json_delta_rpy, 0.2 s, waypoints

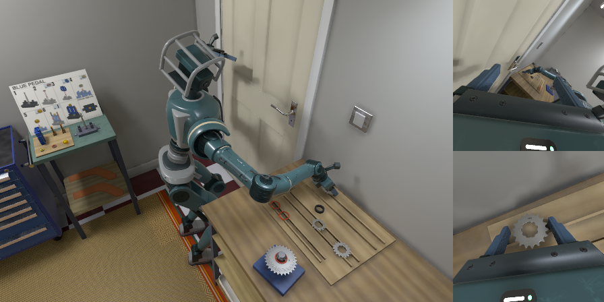R 576 -400 34, 60 2 -80, 9 -100 4, 79. L 286 310 409, 60 -80 -7, -71 -57 42, 110. Base. Camera -132 -1157 1063, 20 73 -66, 96 -27 -1

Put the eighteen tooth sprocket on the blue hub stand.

{"right": {"position": {"x": 0.0, "y": 0.0, "z": -1.5}}, "base": {"forward": -0.1, "left": 0.0, "turn_left": 0.0}}
